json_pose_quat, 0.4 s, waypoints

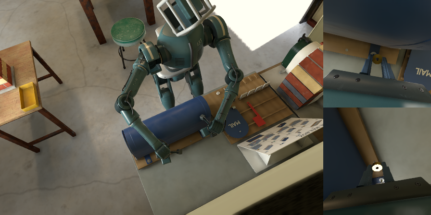R 502 -358 851, -16 7 -98, 97 -16 -17, 27. L 475 -61 829, -29 0 -96, 0 100 0, 26. Base. Camera 825 -420 2023, -47 13 -87, 42 90 -9
{"right": {"position": [0.502, -0.358, 0.851], "rotation": [0.079, -0.761, -0.642, 0.039], "gripper": 0.027}, "left": {"position": [0.475, -0.061, 0.829], "rotation": [0.148, -0.001, -0.989, 0.000], "gripper": 0.026}, "base": [0.000, 0.000, 0.000]}

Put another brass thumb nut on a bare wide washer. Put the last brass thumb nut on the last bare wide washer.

{"right": {"position": [0.490, -0.409, 0.844], "rotation": [0.065, -0.883, -0.456, 0.091], "gripper": 0.023}, "left": {"gripper": 0.023}}
